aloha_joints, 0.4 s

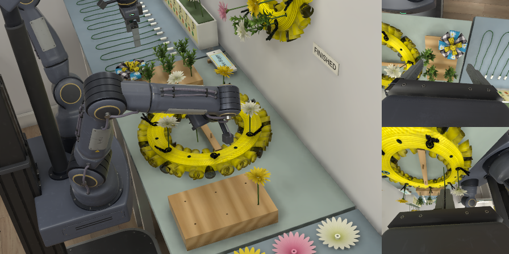R joints 26 14 18 95 18 87 -116, 383 -195 180, -20 69 -69, -96 -29 -1, 1. L joints 2 -8 5 99 -19 90 2, 325 301 235, 0 0 -100, 0 100 0, 110. Torso joints 455. Base. Camera 59 -1425 1136, 19 77 -61, 94 -31 -10
[0.042, -0.140, 0.080, 1.734, -0.339, 1.563, 0.043, 1.00, 0.456, 0.246, 0.313, 1.662, 0.312, 1.527, -2.029, 0.01, 0.455, 0.000, 0.000, 0.000]

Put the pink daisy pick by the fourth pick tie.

[0.042, -0.140, 0.079, 1.734, -0.339, 1.563, 0.043, 1.00, 0.262, 0.330, 0.433, 1.714, 0.291, 1.461, -1.963, 0.00, 0.455, 0.000, 0.000, 0.000]
